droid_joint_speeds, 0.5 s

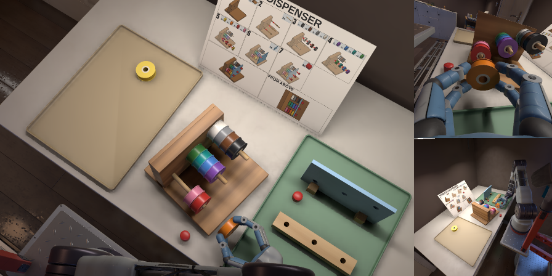R joints 62 52 115 41 89 -97, 590 -186 66, 23 95 -19, 95 -18 27, 39, tips 19 -27 146, 18 28 146, -18 28 146, -18 -28 146. Torso joints 342. Base. Camera 414 -245 1124, 30 22 -93, 57 -82 -1

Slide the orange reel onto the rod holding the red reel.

[0.00, 0.02, 0.00, -0.01, 0.00, -0.02, 0.81, 0.000, 0.000, 0.000, 0.000, 0.000, 0.000, 0.000, 0.000, 0.000, 0.000, 0.000, 0.000, 0.000, 0.000, 0.000, 0.000]
